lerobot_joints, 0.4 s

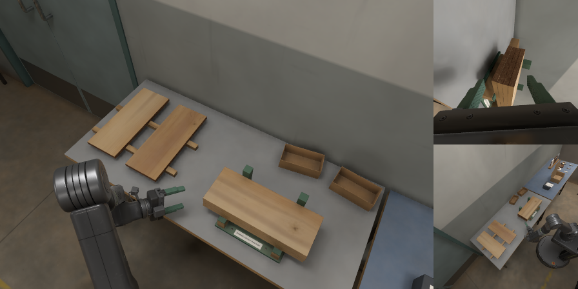R joints -49 52 96 92 -73 42, 506 187 111, 81 -53 -27, 35 7 93, 76. Torso joints 471. Base. Camera 124 -196 1148, 51 31 -80, 52 -86 0
{"j1.pos": -48.6, "j2.pos": 51.9, "j3.pos": 95.7, "j4.pos": 91.6, "j5.pos": -72.6, "j6.pos": 41.8, "grip.pos": 69, "t1.pos": 471.4, "forward.pos": 0.0, "left.pos": 0.0, "turn_left.pos": 0.0}

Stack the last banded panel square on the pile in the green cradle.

{"j1.pos": -58.3, "j2.pos": 59.8, "j3.pos": 83.1, "j4.pos": 91.5, "j5.pos": -78.7, "j6.pos": 38.9, "grip.pos": 69, "t1.pos": 471.4, "forward.pos": 0.0, "left.pos": 0.2, "turn_left.pos": 0.0}
